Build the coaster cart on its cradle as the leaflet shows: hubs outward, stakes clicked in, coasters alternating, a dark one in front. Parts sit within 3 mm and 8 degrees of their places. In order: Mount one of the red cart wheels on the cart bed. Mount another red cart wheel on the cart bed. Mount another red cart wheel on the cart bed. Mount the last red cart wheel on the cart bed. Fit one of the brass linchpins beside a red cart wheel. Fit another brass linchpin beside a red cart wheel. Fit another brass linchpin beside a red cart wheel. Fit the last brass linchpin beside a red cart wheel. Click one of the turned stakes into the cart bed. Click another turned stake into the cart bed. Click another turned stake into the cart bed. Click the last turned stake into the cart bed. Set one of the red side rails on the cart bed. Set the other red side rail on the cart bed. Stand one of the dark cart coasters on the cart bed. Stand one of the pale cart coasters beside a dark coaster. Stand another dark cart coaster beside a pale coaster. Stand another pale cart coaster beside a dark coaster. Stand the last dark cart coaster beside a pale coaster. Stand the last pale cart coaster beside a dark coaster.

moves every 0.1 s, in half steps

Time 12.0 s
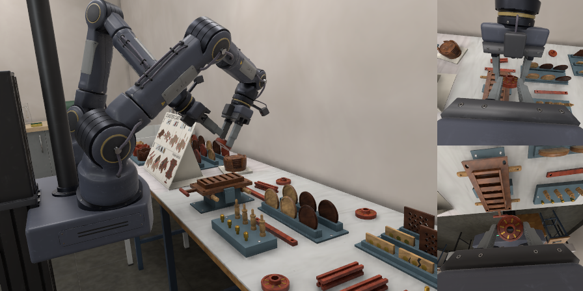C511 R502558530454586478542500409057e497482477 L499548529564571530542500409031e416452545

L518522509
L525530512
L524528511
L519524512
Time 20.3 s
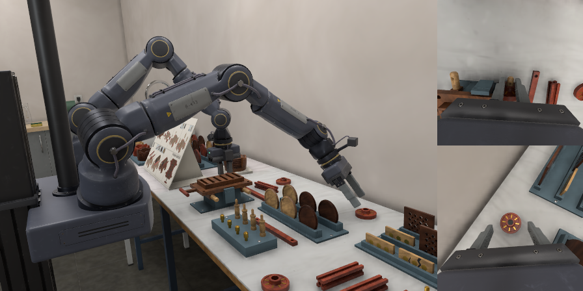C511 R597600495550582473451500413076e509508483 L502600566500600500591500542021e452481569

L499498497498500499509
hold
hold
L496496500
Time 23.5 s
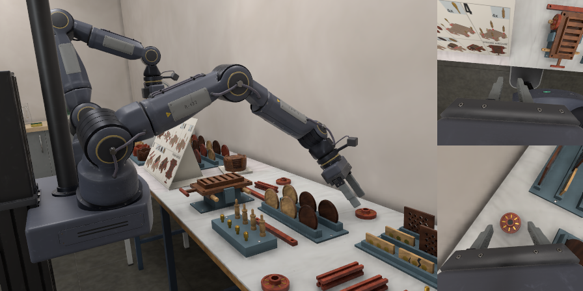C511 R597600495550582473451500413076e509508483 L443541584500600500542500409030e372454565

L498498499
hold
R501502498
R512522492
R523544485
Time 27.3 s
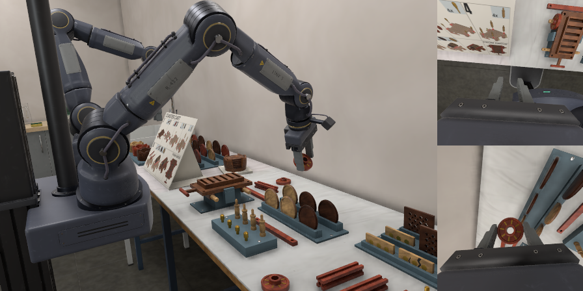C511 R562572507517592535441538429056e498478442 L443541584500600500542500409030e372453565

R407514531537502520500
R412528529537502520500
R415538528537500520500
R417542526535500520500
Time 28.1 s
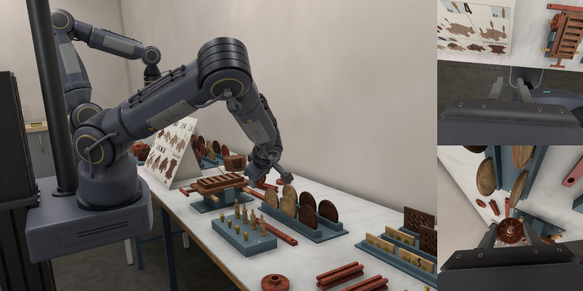C511 R526587520495562578426550455056e505504415 L443541584500600500542500409030e372454565

R463562524531502514500
R485562518518502509500
R501552509
R503528503
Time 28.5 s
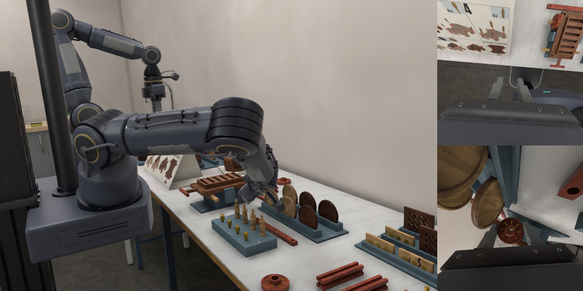C511 R522599523492550586421550464056e508527410 L443541584500600500542500409030e372454565

R499510502
hold
hold
hold
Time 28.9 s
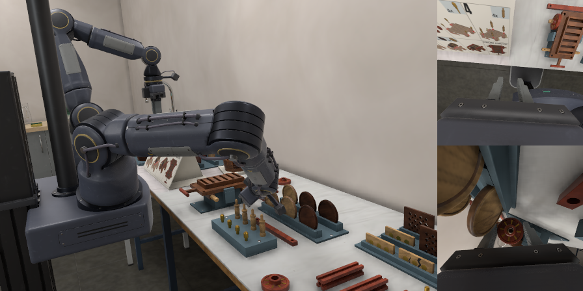C511 R522600524492550586421550463056e508528410 L443541584500600500542500409030e372454565

R498500499502500501500
R497498501
R494498504
R492498510
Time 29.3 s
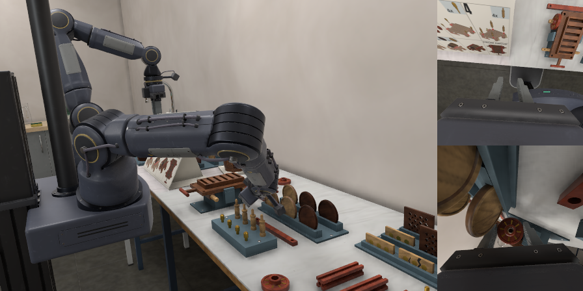C511 R522600524492549587421550464056e508529410 L443541584500600500542500409030e372454565

R491500512
R492498514
R490498520
R486498527
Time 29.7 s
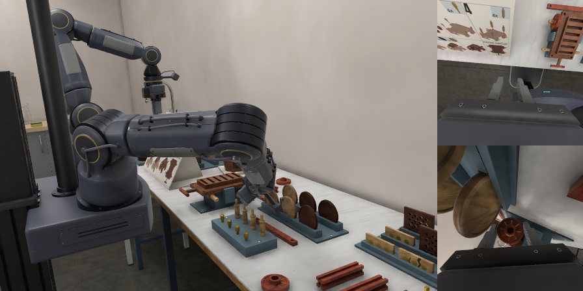C511 R520600528492549587421550464056e509529412 L443541584500600500542500409030e372454565

R485498529
R486498525
R488498519
R491500514
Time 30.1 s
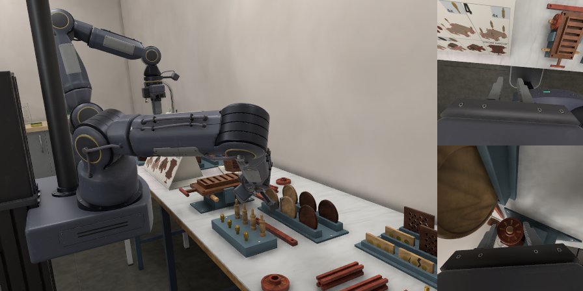C511 R518600532492549587421550464056e511530416 L443541584500600500542500409030e372454565

hold
R497498503
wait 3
R498498499500500500510 L498498499500500500512
R498498499500500500508
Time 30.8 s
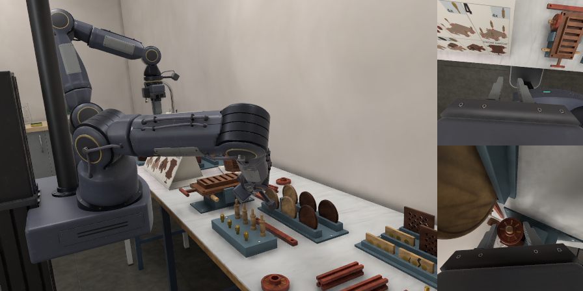C511 R518600533492549587421550464056e512530417 L443541584500600500542500409030e372454565

hold
hold
hold
hold
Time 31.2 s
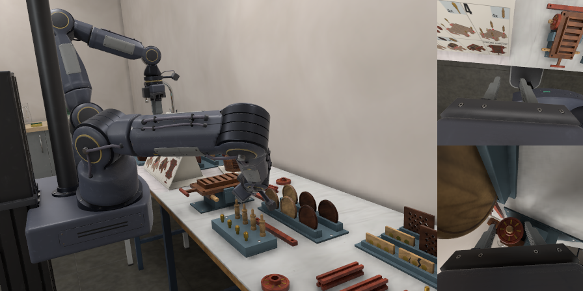C511 R518600533492549587421550464064e512530417 L443541584500600500542500409042e372454565

R499498497 L503502499
R500488483 L527512497504496495500
R501476464 L556524493508492490500
R500464444497494497500 L581532488511488487500
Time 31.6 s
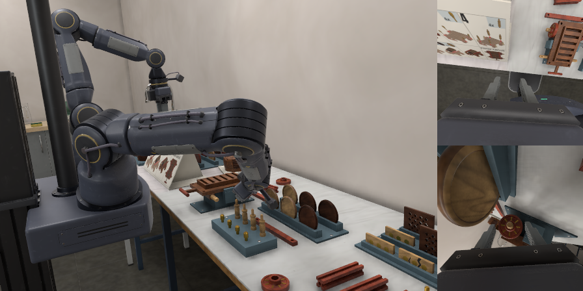C511 R518597528492550586421550464064e510527414 L450545583504600503546501411042e376454567

R497456435492488493500 L595538487514486486500
R492448437486480486500 L603540488515484484500
R484446447481474482500 L603540488515484484500
R480446452479470481500 L602540490515484482500
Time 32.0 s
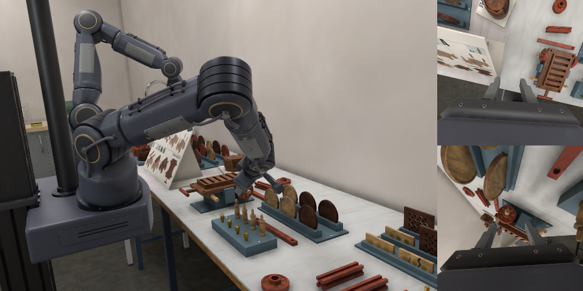C511 R516587516485560579433553447064e504509410 L472553581512598514556505417042e394455574

R480446452479470481500 L602540490515484482500
R480444452479470481500 L603540488515484482500
R478442451479470481500e453414510 L605540488515484482500
R480444452479470481500e452424509 L602538490515486484500
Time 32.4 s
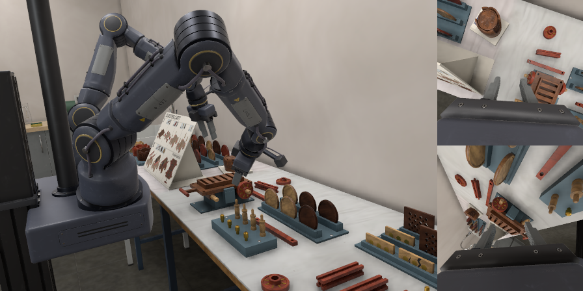C511 R512576506478573565453551428064e495489413 L493561578521594526565506424042e416459575

R482444451478470479500e447428510 L602538490515486482500e605536478
R482446451479470481500 L602538491515484482500
R482444451479470481500 L600538491515484482500
R482442451479470481500 L602538490515484482500
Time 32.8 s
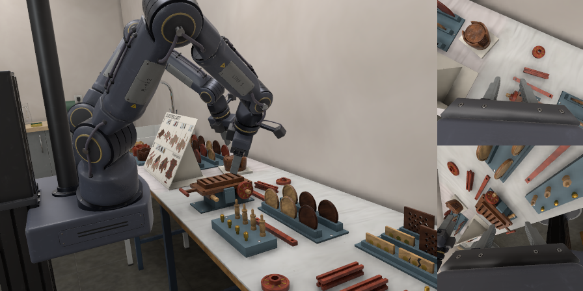C511 R510564496478585548477544413064e483474415 L514570576528588538574506433042e437467569

R482444452479470481500 L600536491515486484500
R482444452479470481500 L600536491515486484500
R482444451479470481500 L602538491515484482500
R484444447479472481500 L601542493515484482500
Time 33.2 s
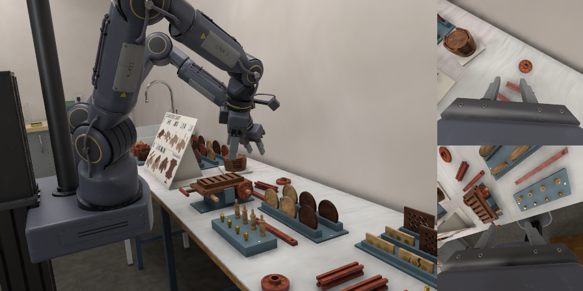C511 R506553486481593531501532405064e470464418 L535578574532580550581504442042e454479558

R483446444477470481500 L598546496515484482500
R481450442477470481500 L586556505515484482500
R480456439477470481500 L574568513515486484500
R478466434479472481500 L551570519511492489500
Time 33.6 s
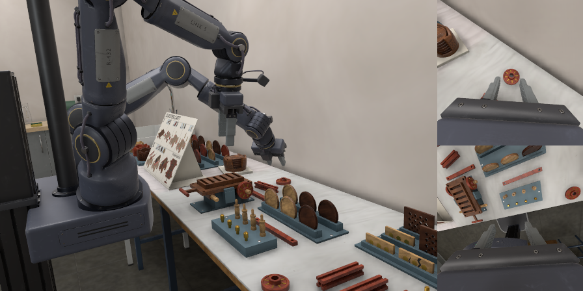C511 R504545475489598515522517404064e453455423 L551589574534573560586501450042e469499548

R477476431479472481500 L528558521
R478484438482474485500 L508532518501500498500
R483492449485480488500 L501512509
R490498469492488493500
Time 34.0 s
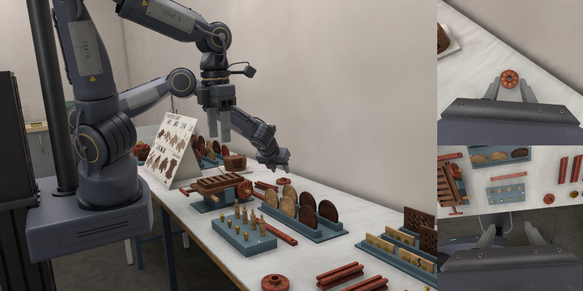C511 R500541462499600502540502408064e436451431 L555597577535571562587500451042e472508547

hold
R498500499498500499500
hold
hold
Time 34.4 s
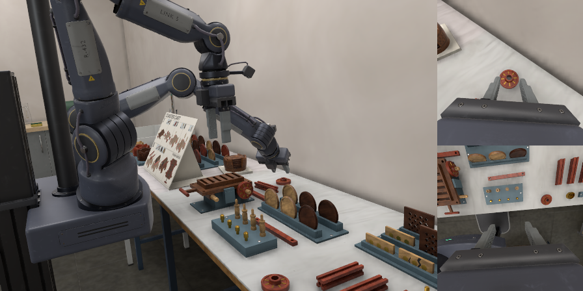C511 R500541461500600500542500409064e434451431 L555597577535571561587500451042e472508547

hold
hold
R495498502
hold
hold
R497498501
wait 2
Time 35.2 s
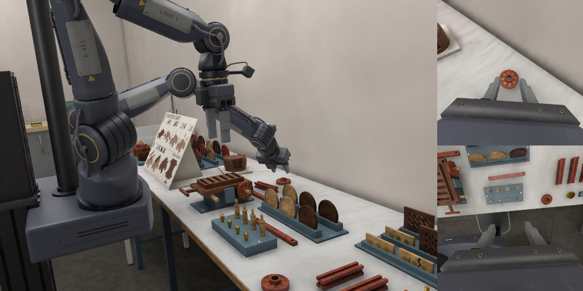C511 R500541461500600500541500409064e434451431 L555597577535571561587500451042e472508547

L502514511
L507530520
L511540528
L512532526
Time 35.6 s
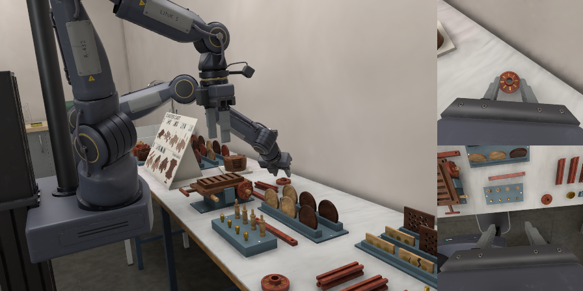C511 R500541461500600500541500409064e434451431 L557603581535571561587500451042e473513548

L507524520
L505514515
L502506507
hold
